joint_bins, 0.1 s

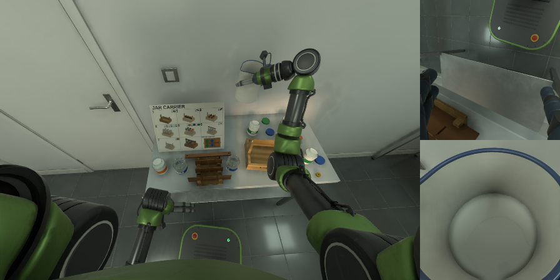R joints 3 42 101 62 -108 81, 713 -107 447, 66 34 -67, 47 -88 0, 92, tips 0 -54 145, 12 55 147, -12 57 146. L joints -4 -39 135 -11 -98 -78, 226 167 59, 8 -47 -88, -15 86 -48, 126, tips 0 75 145, 12 -74 147, -12 -74 147. Torso joints 704. Base. Head 6 55. Camera 104 5 858, 56 6 -82, 10 -99 0

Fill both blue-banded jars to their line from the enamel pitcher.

128 128 128 128 128 128 157 128 128 128 128 128 128 128 128 128 129 128 128 128 128 127 255 128 128 128 128 128 128 128 128 128 128 117 149 119 128 128
